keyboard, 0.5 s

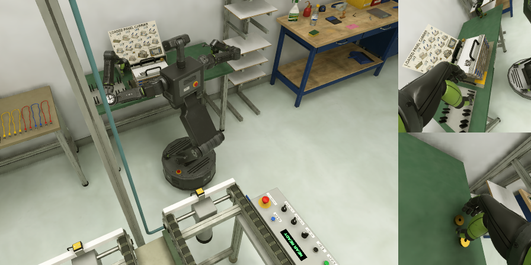R 111 1558 2454, 1 100 1, 9 -1 100, 47, tips 15 16 124, 21 77 125, 4 77 125, -13 77 122, -27 80 109. L -560 1277 1824, 0 100 0, -39 0 -92, 50, tips 15 -15 124, 21 -79 125, 4 -79 125, -13 -80 121, -28 -81 110. Base. Camera 2442, -1 73 68, 100 1 0

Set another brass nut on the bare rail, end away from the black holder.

R> f19 x1 L> x1
